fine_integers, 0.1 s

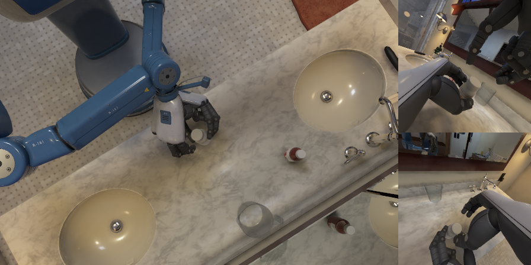R 687 132 256, 23 26 -94, 71 -71 -2, 75, tips 21 18 177, 34 115 178, 8 115 178, -14 57 93, -30 56 85. L 704 160 153, 93 -22 -28, -31 -90 -31, 43, tips 21 -33 176, 33 -96 178, 8 -98 177, -14 -60 80, -31 -59 72. Camera 780 104 1247, -8 5 -100, 52 85 0
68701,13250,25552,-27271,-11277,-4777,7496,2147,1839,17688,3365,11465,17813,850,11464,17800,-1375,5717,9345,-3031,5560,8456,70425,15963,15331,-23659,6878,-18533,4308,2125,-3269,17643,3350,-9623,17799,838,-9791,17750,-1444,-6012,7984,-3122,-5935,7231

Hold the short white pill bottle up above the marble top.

68649,13159,25573,-27249,-11282,-4780,7525,2160,1813,17690,3362,11484,17815,849,11477,17801,-1379,5727,9342,-2998,5561,8468,70422,15876,15221,-23641,6849,-18554,2815,2350,-6243,16843,3146,-8189,17403,796,-8351,17281,-1476,-6048,7964,-3048,-5881,7273
